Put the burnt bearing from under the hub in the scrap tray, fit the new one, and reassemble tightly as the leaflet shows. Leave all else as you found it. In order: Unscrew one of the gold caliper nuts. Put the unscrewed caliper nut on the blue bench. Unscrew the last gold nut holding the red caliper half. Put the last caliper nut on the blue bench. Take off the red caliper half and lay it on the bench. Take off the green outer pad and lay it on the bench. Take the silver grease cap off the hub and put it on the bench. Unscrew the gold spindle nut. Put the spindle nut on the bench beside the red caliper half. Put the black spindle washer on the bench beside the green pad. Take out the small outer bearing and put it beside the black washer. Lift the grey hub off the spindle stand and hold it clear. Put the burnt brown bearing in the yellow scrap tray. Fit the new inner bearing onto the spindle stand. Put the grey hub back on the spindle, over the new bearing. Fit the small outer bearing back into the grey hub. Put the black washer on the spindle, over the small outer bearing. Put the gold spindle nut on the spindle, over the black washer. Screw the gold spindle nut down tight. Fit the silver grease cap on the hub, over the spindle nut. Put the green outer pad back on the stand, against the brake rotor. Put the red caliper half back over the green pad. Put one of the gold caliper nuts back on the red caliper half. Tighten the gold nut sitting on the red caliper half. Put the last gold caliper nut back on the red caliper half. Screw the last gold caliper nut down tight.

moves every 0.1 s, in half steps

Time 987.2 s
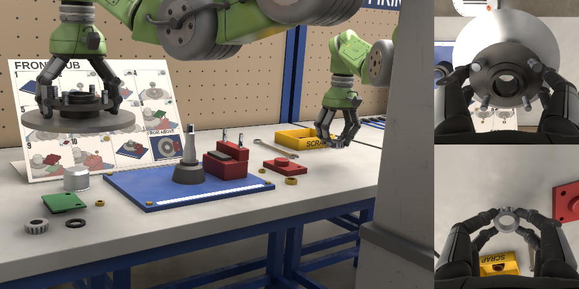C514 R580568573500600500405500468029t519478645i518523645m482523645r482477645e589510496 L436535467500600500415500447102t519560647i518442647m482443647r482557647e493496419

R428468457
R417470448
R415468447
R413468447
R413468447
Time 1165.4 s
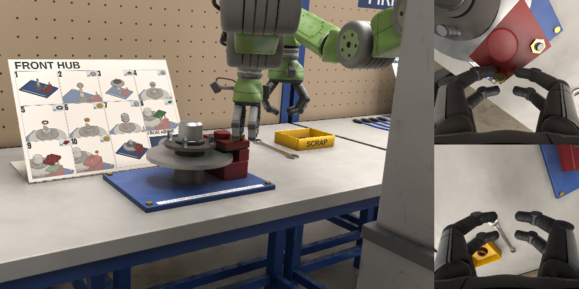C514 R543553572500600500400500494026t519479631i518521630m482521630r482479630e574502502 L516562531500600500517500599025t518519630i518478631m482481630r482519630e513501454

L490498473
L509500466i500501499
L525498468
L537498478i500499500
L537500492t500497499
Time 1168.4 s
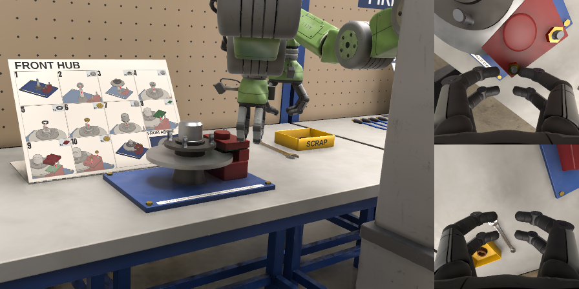C514 R543553573501600500400501494026t519479631i518521630m482521630r482479630e574502502 L520562526500600500517500599025t518522632i518481631m482481630r482519630e514503449

L509500519t500494498
L494498525t500498499
L489498518t500501500
Lt500502501
hold
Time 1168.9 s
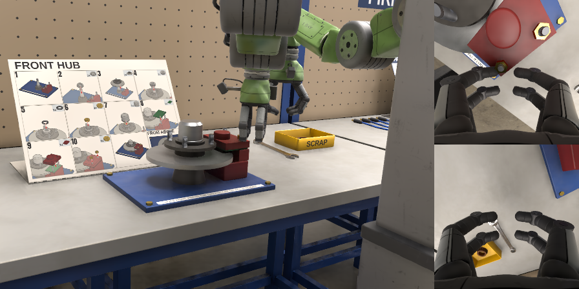C514 R543553572500600500400500494026t519479631i518521630m482521630r482479630e574502502 L521562531500600499517501599023t518518630i518480631m482481630r482519630e515501454

hold
L483498505
L465498510i500502499
L460498502i500504499
L472500488i500506498
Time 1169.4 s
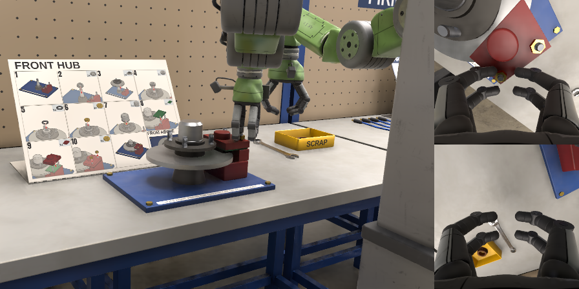C514 R543553572500600500400500494026t519479631i518521630m482521630r482479630e574502502 L516562532500600500517500599025t518519631i518479631m482481630r482519630e512500455

L490500473
L509498464i500501500
L527498467i500499500
L537498478
L538500494
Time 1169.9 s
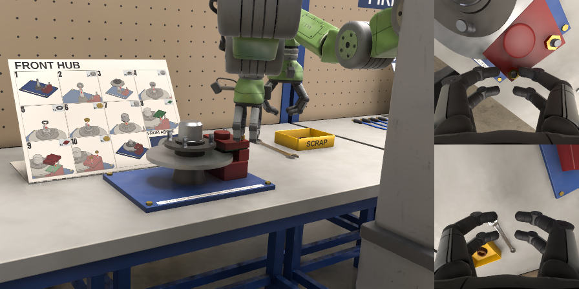C514 R543553572501600500400501494026t519479631i518521630m482521630r482479630e574502502 L518561526500600501517500599027t518525633i518481630m482481630r482519630e513503449

L529502504t500493497
L509500519
L490498528
L472498527t500501500
L464498516
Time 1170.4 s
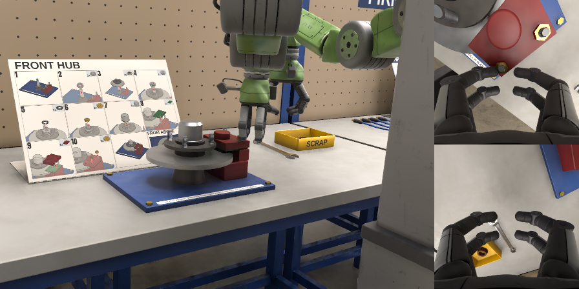C514 R543553572500600500400500494026t519479631i518521630m482521630r482479630e574502502 L520562531500600499517501599025t518518630i518478631m482481630r482519630e514500454

L464496502
L472498488i500506499
L490500473
Re498498502 L509498464i500501500e502520471
L527498467
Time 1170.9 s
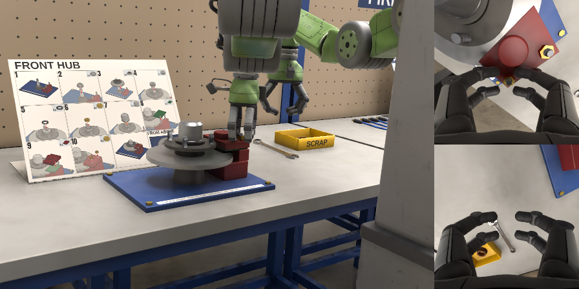C514 R543553573501600500400501494026t519479631i518521630m482521630r482479630e574502502 L515562528500600500517500599022t518519630i518482630m482481630r482519630e512503450

L535498478
L537502492t500496499
L529502506t500493498
L509498519t500495498
L490498528t500499499
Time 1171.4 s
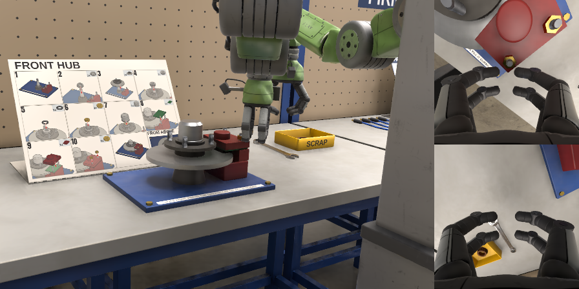C514 R543553572500600500400500494026t519479631i518521630m482521630r482479630e574502502 L522562528500600500517501599021t518518630i518481630m482481630r482519630e515502451

L472498527t500501500
L462500516
L462498500
L472498488i500506498
L490498473i500503499
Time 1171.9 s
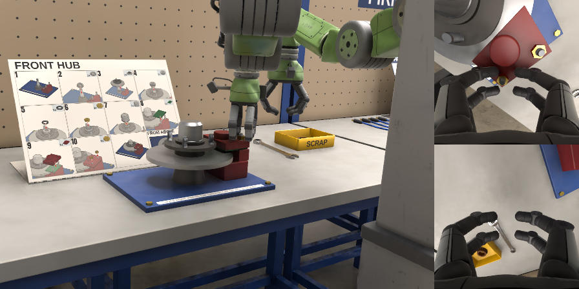C514 R543553572501600500400501494026t519479631i518521630m482521630r482479630e574502502 L514562531500600500517500599023t518519630i518480631m482481630r482519630e512502454

L509500466i500501500
L527498467
L537498478
L537502492
L527502506t500493498
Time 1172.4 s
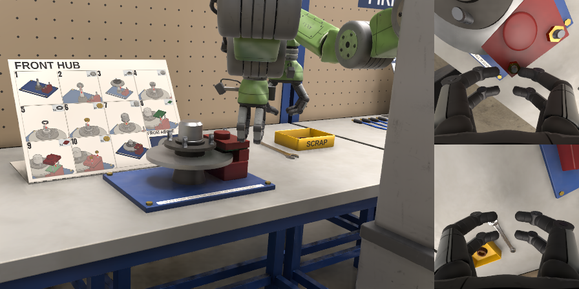C514 R543553573501600500400501494026t519479631i518521630m482521630r482479630e574502502 L520562526500600500517500599025t518522631i518481630m482481630r482519630e514503449

L509498519
L490498528
L473498524t500501500
L464498516
L462498502
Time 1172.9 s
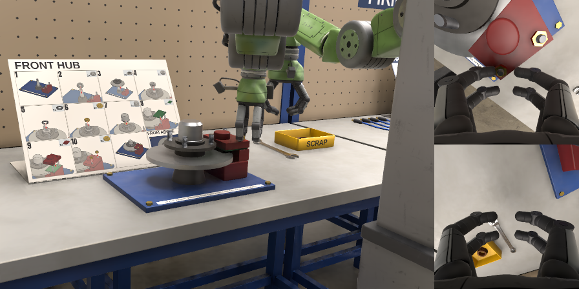C514 R543553572500600500400500494026t519479631i518521630m482521630r482479630e574502502 L518562531500600499517501599027t518519630i518477632m482481630r482519630e513501455

L472500488
L490500473i500504498
L509498464i500501499
L525496468
L535498478
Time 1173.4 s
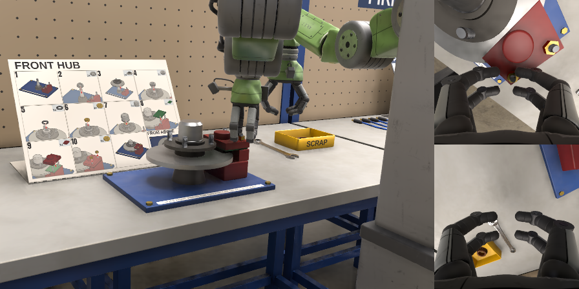C514 R543553572501600500400501494026t519479631i518521630m482521630r482479630e574502502 L516561527499600500517500599025t518522632i518482630m482481630r482519630e513503449

L538502494i500499501
L529502506t500493497
L509498519t500494498
L490498528t500498499
L473500524t500501501
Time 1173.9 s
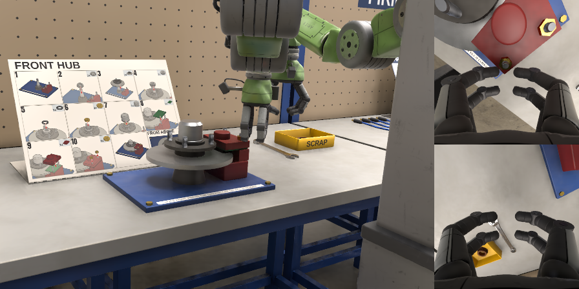C514 R543553572500600500400500494026t519479631i518521630m482521630r482479630e574502502 L521562530500600499517501599021t518517630i518481631m482481630r482519630e515501453

L464500516
L462498500i500504499
L470500491
L484500488i500504499
Li500501500
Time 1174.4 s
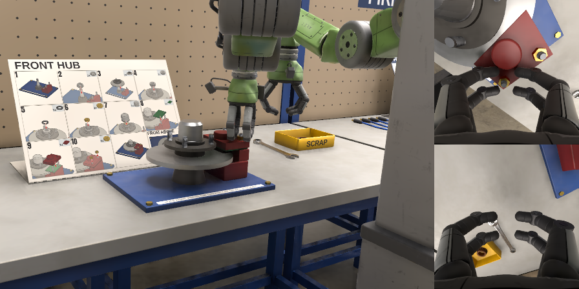C514 R543553572501600500400501494026t519479631i518521630m482521630r482479630e574502502 L514562531500600500517500599022t518519631i518481631m482481630r482519630e512502453

hold
hold
hold
hold
hold
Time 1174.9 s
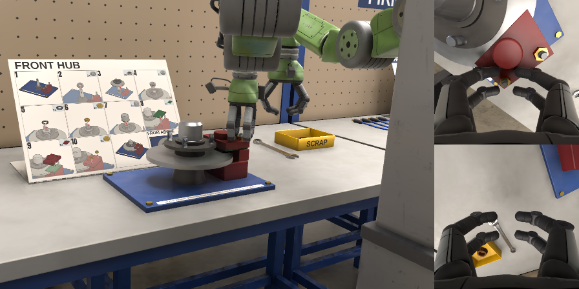C514 R543553572500600500400500494026t519479631i518521630m482521630r482479630e574502502 L514562530500600500517500599022t518519631i518482631m482481630r482519630e512502453

L505498483
L513498470
L525498468
L533498479
L537500492t500497498
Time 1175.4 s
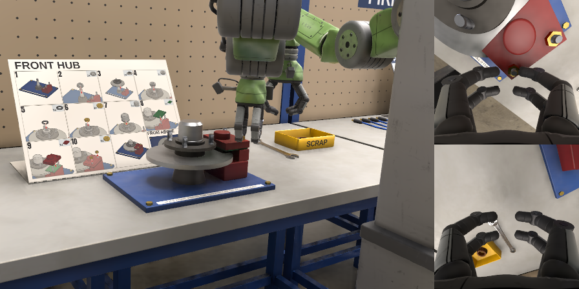C514 R543553573501600500400501494026t519479631i518521630m482521630r482479630e574502502 L519562526500600500517500599027t519524633i518482631m482481630r482519630e513503449

L529502504t500493497
L511500519
L492498528t500498499
L471498525t500501500
L462498516
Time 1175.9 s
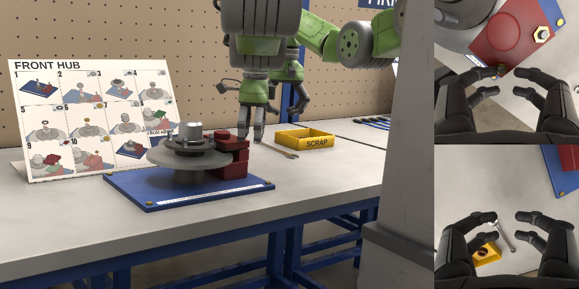C514 R543553572500600500400500494026t519479631i518521630m482521630r482479630e574502502 L519562531500600499517501599026t519518630i518477632m482481630r482519630e514501454

L462498502
L472500488i500505498
L490500473
L509498466
L527498467
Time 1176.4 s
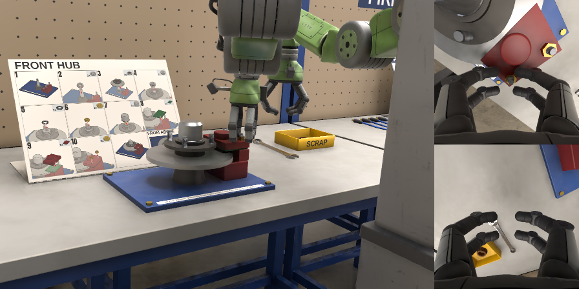C514 R543553572501600500400501494026t519479631i518521630m482521630r482479630e574502502 L515562527500600500517500599023t519520631i518481630m482481630r482519630e512503450

L535498478
L537502492
L529502504t500493498i500500501
L509500519t500494498
L490496528t500498499
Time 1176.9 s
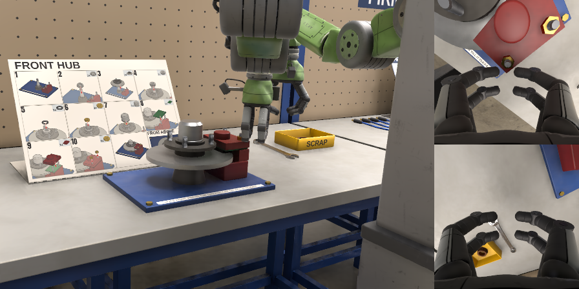C514 R543553572500600500400500494026t519479631i518521630m482521630r482479630e574502502 L522562529500600500517501599021t519518630i518481631m482481630r482519630e515502451

L473498524t500501500
L464498516
L462498502i500503499
L472500488i500505498
L490500473i500503498
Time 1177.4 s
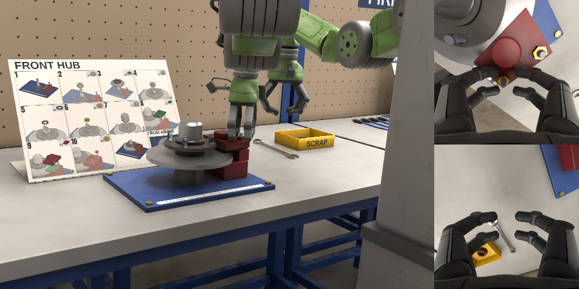C514 R543553573501600500400501494026t519479631i518521630m482521630r482479630e574502502 L514562530500600500517500599023t519519630i518481631m482481630r482519630e512501454

L509498466i500501499
L525498468
L535498478
L539502492
L529504504t500494498i500500501
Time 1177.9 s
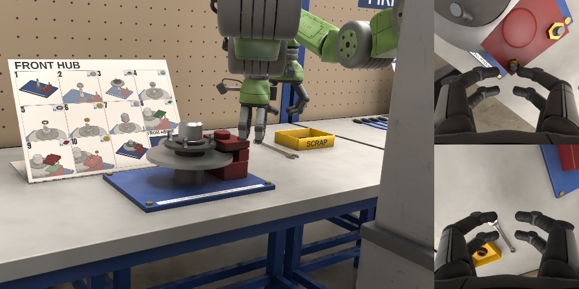C514 R543553572500600500400500494026t519479631i518521630m482521630r482479630e574502502 L521562526500600500517500599024t519521631i518481630m482481630r482519630e514503449

L509500519t500495498
L490498528t500498499
L473498524t500500501
L464498516t500501501
L462498502i500503499
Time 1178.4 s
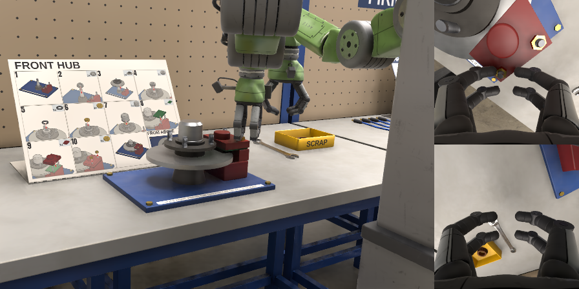C514 R543553572500600500400500494026t519479631i518521630m482521630r482479630e574502502 L517562532500600499517501599026t519519631i518477632m482481630r482519630e513500455

L472500488i500505498
L490500475i500504498
L509498466i500501500
L525498468
L535498476
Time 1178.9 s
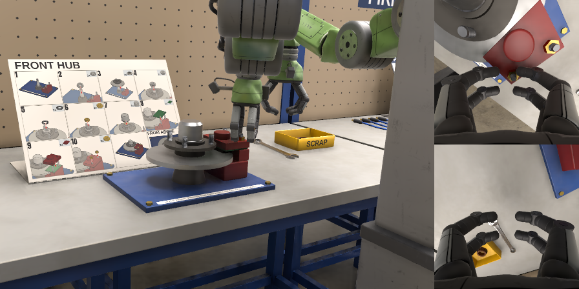C514 R543553572501600500400501494026t519479631i518521630m482521630r482479630e574502502 L517561527500600501517500599027t519524633i518481631m482481630r482519630e513503449

L539502492
L533504501t499493497
L519500505t499494497
Lt500498499
Lt500501500
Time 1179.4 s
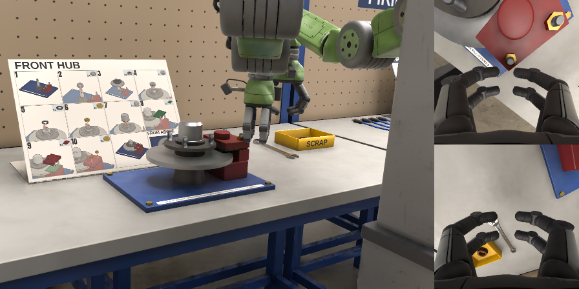C514 R543553572500600500400500494026t519479631i518521630m482521630r482479630e574502502 L523562527500600500517500599021t518518630i518481631m482481630r482519630e515502450

hold
hold
hold
hold
L496498501500484500500i500499500r500501500
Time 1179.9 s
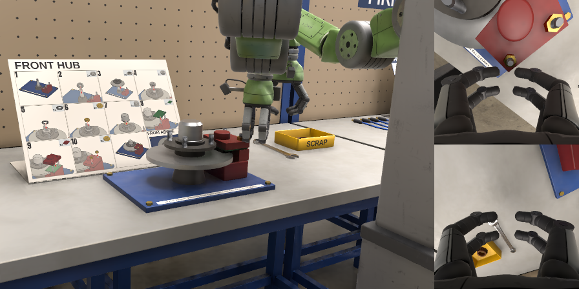C514 R543553572500600500400500494026t519479631i518521630m482521630r482479630e574502502 L522562527500600500516500599022t518519630i518481631m482481630r482519630e515502450

L489498506500470500500
L485498508500462500500
L487498508500460500500
L487496508502458500500
L487498506502460500500
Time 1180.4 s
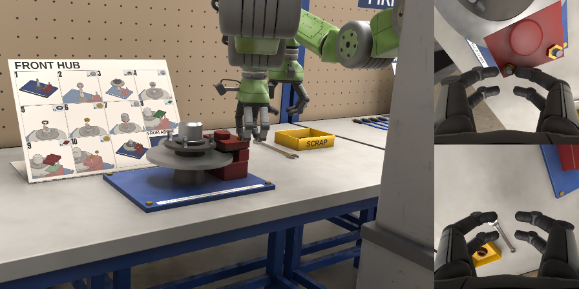C514 R543553572501600500400500494026t519479631i518521630m482521630r482479630e574502502 L519562530500600500480500598023t518519630i518480631m482481630r482520630e514500453

L490500504500470500500
L494502503500480500500
L496502501500488500500
hold
hold
Lt500497500i500503500m500502500r500497500
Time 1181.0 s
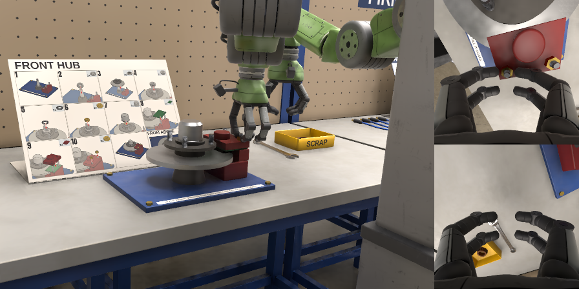C514 R543553572500600500400500494026t519479631i518521630m482521630r482479630e574502502 L518562531500600499467501594023t518519630i518480630m482481630r482520630e513499454

Lt500495500i500505500m500504500r500495500
Lm500504500
Lt500497500i500505500m500504500r500495500
Lt500502500i500505500m500504500r500495500
Li500499500m500504500r500495500
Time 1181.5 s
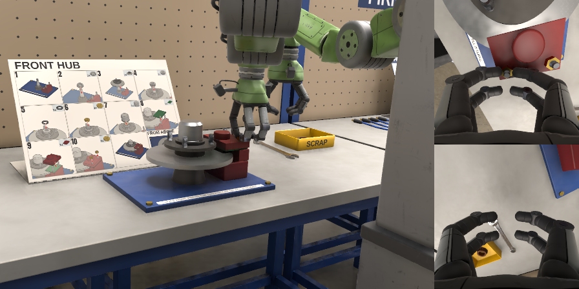C514 R543553572500600500400500494026t519479631i518521630m482521630r482479630e574502502 L518562531500600499467501594015t518516630i518486631m482487630r482513630e513499454

Li500499500m500504500r500495500
Lm500504500r500495500
Lm500505500r500495500
Lr500495500
Lm500505500
Lt500494498i500507497m500506496r500494496
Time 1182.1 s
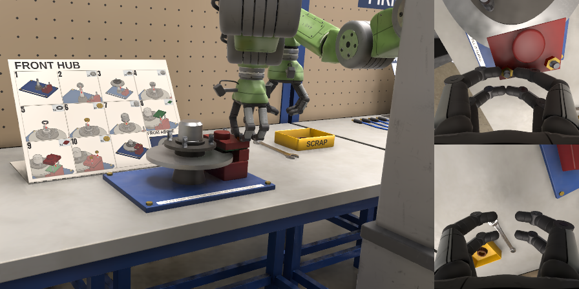C514 R543553572500600500400500494026t519479631i518521630m482521630r482479630e574502502 L518562531500600499467501594017t518517630i518484630m482492631r482506631e513499454

Lt500484492i500521487m500520485r500480484
Lt500477484i500531474m500529472r500471471
Lt500476482i500533471m500531469r500469468
Lt500475481i500535470m500532469r500468468
Li500536469r500467468
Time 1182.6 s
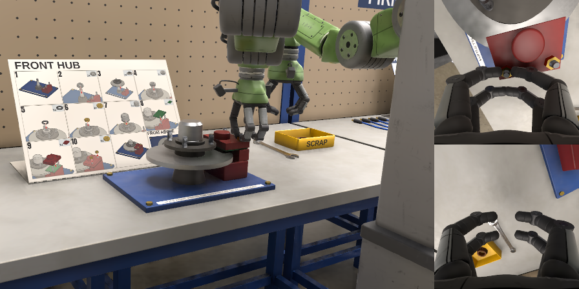C514 R543553572500600500400500494026t519479631i518521630m482521630r482479630e574502502 L518562531500600499467501594011t519513630i518486630m482494629r482504629e513499454

hold
hold
L499500494500512500500
L501500492502522500500
L501500492502526500500
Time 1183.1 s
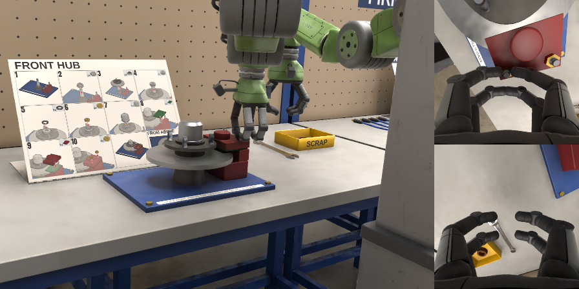C514 R543553572500600500400500494026t519479631i518521630m482521630r482479630e574502502 L518562531500600500474500597011t519513630i518486630m482494629r482504630e513499453

L501500492500528500500
L499500492500528500500
L499500492500528500500
L499500492502528500500
L499500492502528500500
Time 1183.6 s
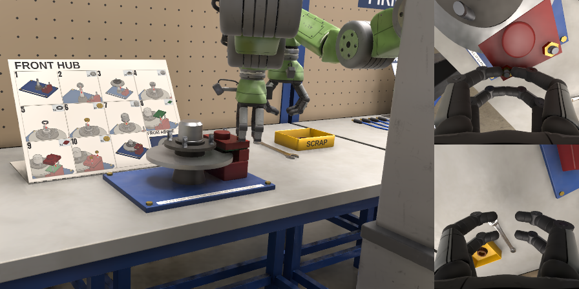C514 R543553572500600500400500494026t519479631i518521630m482521630r482479630e574502502 L518562530500600500499500600011t519513630i518486631m482494629r482504630e513501452

L499500492500528500500
L499500492500530500500
L499500492500530500500
L498500490500530500500
L498502490500530500500
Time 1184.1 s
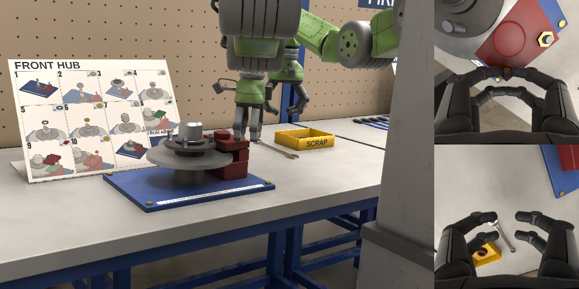C514 R543553572501600500400501494026t519479631i518521630m482521630r482479630e574502502 L518562529500600500524500597012t519514631i518486631m482494629r482504630e513502451

L499502492500530500500
L501502492500528500500t499475478i501536467
L501502492500528498500
L500502490500530498500
L502502489500528500500
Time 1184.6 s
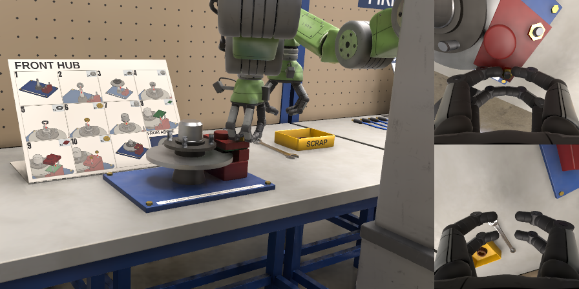C514 R543553572501600500400501494026t519479631i518521630m482521630r482479630e574502502 L517562528500600500547500588012t519514631i518486631m482494629r482504630e513503450

L505502491500518500500
L509502491
hold
hold
hold
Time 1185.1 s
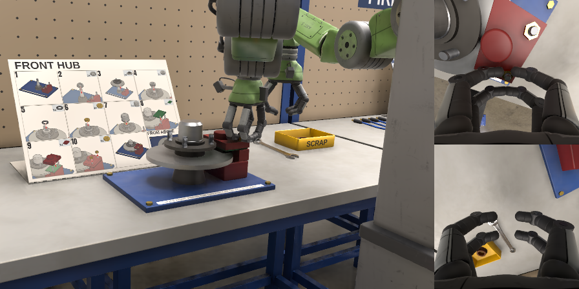C514 R543553573501600500400501494026t519479631i518521630m482521630r482479630e574502502 L516562528499600500554500584010t519514631i518488631m482494629r482504630e513504450

R503500495 L501498496500500500500
hold
Lt499475478i500532469
hold
Lt499478483i500528476m500530474r500471473
Lt499490493i500514491m500515491r500485490
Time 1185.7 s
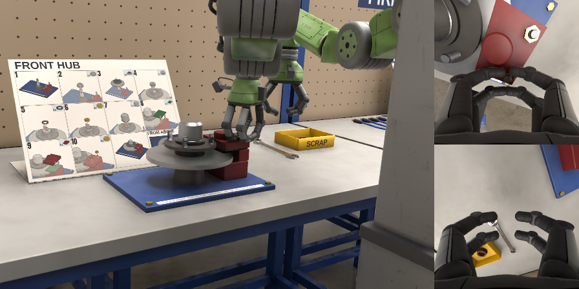C514 R543553573501600500400501494026t519479631i518521630m482521630r482479630e574502502 L515562528499600500554500584005t520511630i518490630m482494629r482504630e513503450

Lt499502500i500501500m500500501r500500501
Lt499504501i500499500m500498500r500502500
Lt500503500i500498500m500497500r500503500
Lt500502500i500498500m500497499r500503499
L504498497t500504499i500496499m500495499r500505499
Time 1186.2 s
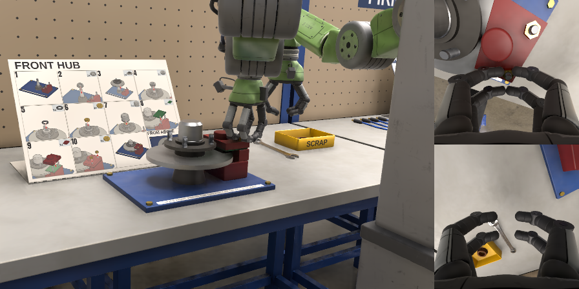C514 R543553572500600500400500494026t519479631i518521630m482521630r482479630e574502502 L516562527499600500554500584012t520516631i518488631m482491630r482507630e513503450

Lt499508499i500490499m500489500r500513500
Li500489500
Lt499502500i500493500m500493501
Lt500498500i500500501
Lt500497500
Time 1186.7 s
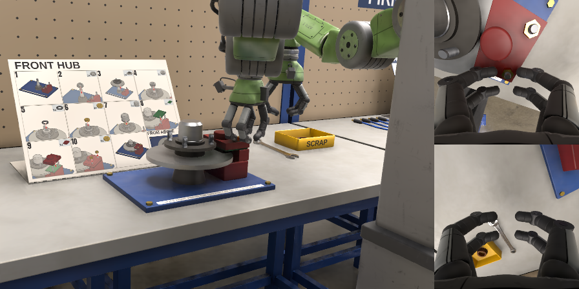C514 R543553572501600500400501494026t519479631i518521630m482521630r482479630e574502502 L516562528499600500554500584028t518521631i518478630m482481630r482520630e513503450

hold
L503492495i500501500
L507484493
L505478493500494500500
L502478498500488500500
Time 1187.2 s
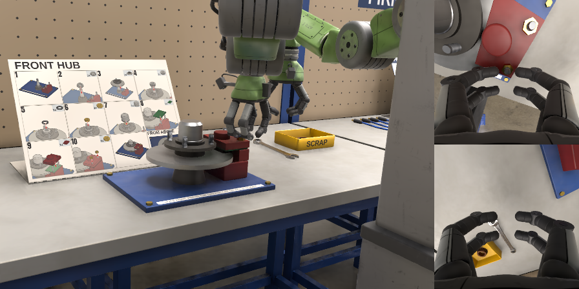C514 R543553572500600500400500494026t519479631i518521630m482521630r482479630e574502502 L517559527499600500553500585024t519520630i518480631m482480630r482520630e513503450

L500486500500476500500
L500492502500468498500
L502498502500462498500
L503498504500462500500
L501500504500462500500
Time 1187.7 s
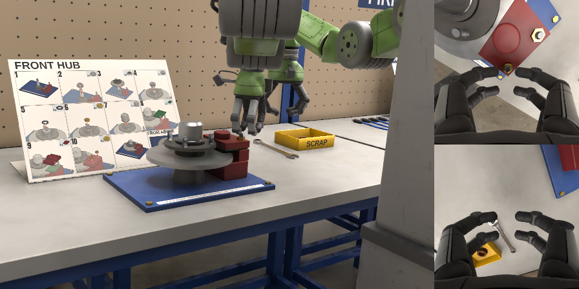C514 R543553572500600500400500494026t519479631i518521630m482521630r482479630e574502502 L518557528500600500526500596024t519520630i518480631m482480630r482520630e513500451

L501498504500462500500
L500498502500462500500
L500500502500464500500
L500510500500474500500
L500520498500488500500
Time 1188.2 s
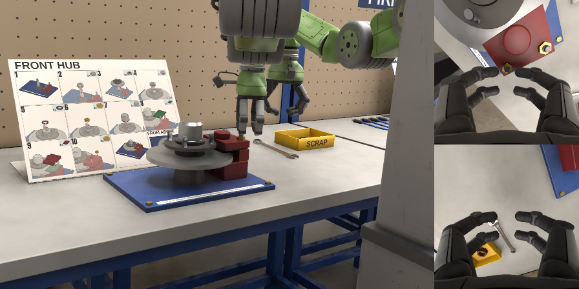C514 R543553572500600500400500494026t519479631i518521630m482521630r482479630e574502502 L518558530500600500495500600024t519520630i518480631m482480630r482520630e513499453

L499522496
L500518498
L500510498
hold
hold
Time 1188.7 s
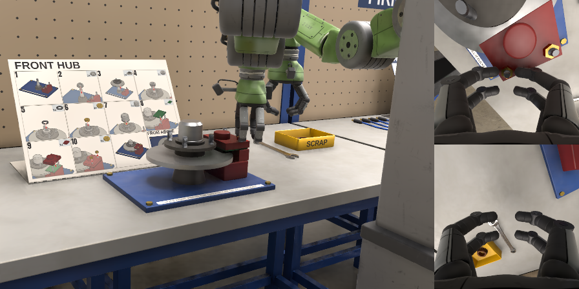C514 R543553572500600500400500494026t519479631i518521630m482521630r482479630e574502502 L518562530500600500493500600023t519520630i518481630m482480630r482520630e513500453

Lt500496500i500504500m500504500r500496500
Li500505500m500505500r500495500
Lt500496500
Lt500497500i500505500m500505500r500495500
Lt500502500i500502500m500505500r500495500
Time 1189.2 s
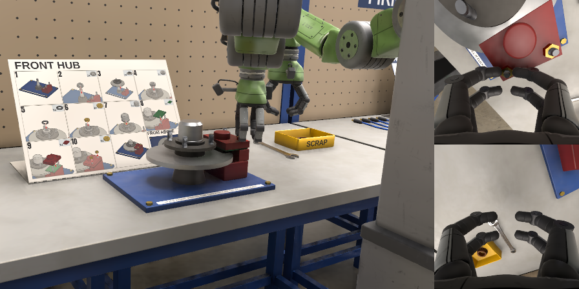C514 R543553572500600500400500494026t519479631i518521630m482521630r482479630e574502502 L518562530500600500494500600015t519515630i518485630m482486630r482514631e513500453

L499502496i500499500m500505500r500495500
Li500499500m500505500r500495500
Lm500505500r500495500
Lt500501501m500505500r500495500
Lm500505500r500495500
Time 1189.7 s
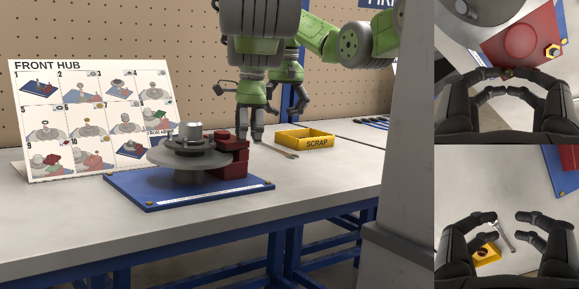C514 R543553572500600500400500494026t519479631i518521630m482521630r482479630e574502502 L518562530500600500494500600016t519517630i518485630m482493631r482507631e513500453

Lt500492497i500511495m500510493r500490493
Lt500482490i500524484m500522481r500478481
Lt500476483i500533472m500530468r500469468
Lt500477483m500530469
Lt500476482i500534471m500531470r500469470
hold
Li500535470
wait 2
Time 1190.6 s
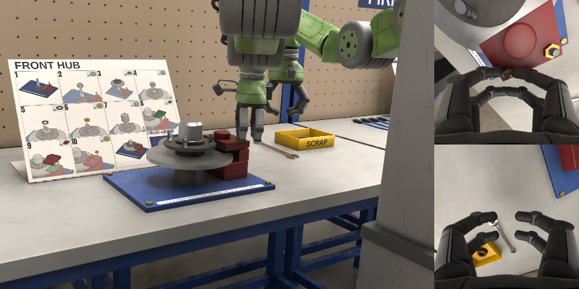C514 R543553572500600500400500494026t519479631i518521630m482521630r482479630e574502502 L518562530500600499494501600012t518513629i518486630m482495629r482505629e513500453

L501500494502510500500
L501500494502520500500
L499500492500524500500
L499500492500526500500
L499502492500528500500
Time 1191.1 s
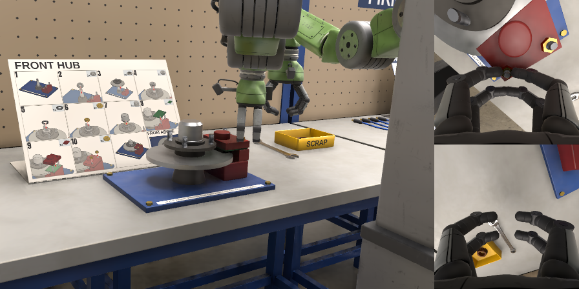C514 R543553572500600500400500494026t519479631i518521630m482521630r482479630e574502502 L518562529500600500509500600012t518514630i518486630m482495629r482505629e513501452

L499502492500526500500
L499502492500520500500
L499502494500516500500
L499502494500514500500
L501502494500512498500
